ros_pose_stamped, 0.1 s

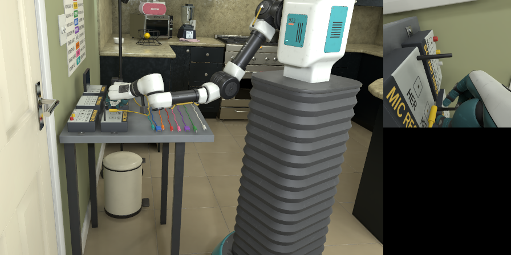R 571 -444 926, -8 -73 -68, 92 -32 24, 7, tips 15 31 125, 15 63 126, 7 43 71, -10 41 65, -21 39 59. Base. Camera 1088 828 1338, -55 -76 -34, -82 56 6
pose: {position: {x: 0.5713, y: -0.4440, z: 0.9263}, orientation: {x: 0.772, y: 0.493, z: -0.250, w: 0.315}}
gripper: {position: 0.0069}
thumb: {thumb_x: 0.0147, thumb_y: 0.0309, thumb_z: 0.1246}
index: {index_x: 0.0153, index_y: 0.0626, index_z: 0.1256}
middle: {middle_x: 0.0068, middle_y: 0.0428, middle_z: 0.0709}
ring: {ring_x: -0.0099, ring_y: 0.0405, ring_z: 0.0648}
little: {little_x: -0.0211, little_y: 0.0386, little_z: 0.0590}
base: {forward: 0.0000, left: 0.0000, turn_left: 0.000}

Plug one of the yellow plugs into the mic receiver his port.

pose: {position: {x: 0.5697, y: -0.4436, z: 0.9383}, orientation: {x: 0.772, y: 0.493, z: -0.251, w: 0.314}}
gripper: {position: 0.0068}
thumb: {thumb_x: 0.0149, thumb_y: 0.0310, thumb_z: 0.1246}
index: {index_x: 0.0152, index_y: 0.0623, index_z: 0.1256}
middle: {middle_x: 0.0058, middle_y: 0.0428, middle_z: 0.0725}
ring: {ring_x: -0.0099, ring_y: 0.0404, ring_z: 0.0663}
little: {little_x: -0.0215, little_y: 0.0389, little_z: 0.0584}
base: {forward: 0.0001, left: 0.0000, turn_left: 0.000}
